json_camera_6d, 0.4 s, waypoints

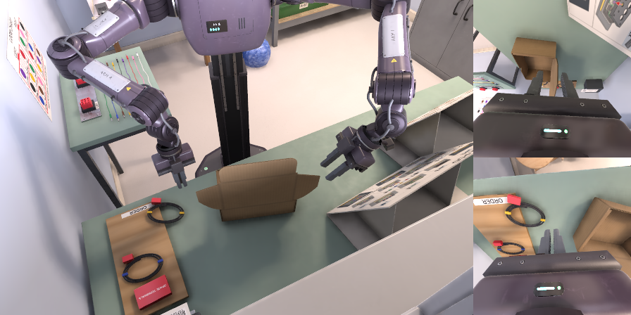R -167 77 973, 13 76 64, 90 -36 24, 6. L 253 34 882, -54 59 60, 14 77 -62, 36. Base. Camera 1764, -6 -63 -78
{"right": {"position": [-0.167, 0.077, 0.973], "rotation": [-0.407, -0.546, 0.732, 0.904, -0.355, 0.237], "gripper": 0.006}, "left": {"position": [0.253, 0.034, 0.882], "rotation": [0.832, 0.251, 0.494, 0.139, 0.769, -0.624], "gripper": 0.036}, "base": [0.000, 0.000, 0.000]}

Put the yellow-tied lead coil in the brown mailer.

{"right": {"position": [-0.205, 0.095, 0.991], "rotation": [-0.755, -0.381, 0.534, 0.640, -0.604, 0.474], "gripper": 0.038}, "left": {"position": [0.252, 0.034, 0.882], "rotation": [0.833, 0.250, 0.494, 0.139, 0.769, -0.624], "gripper": 0.036}, "base": [0.000, 0.000, -0.001]}
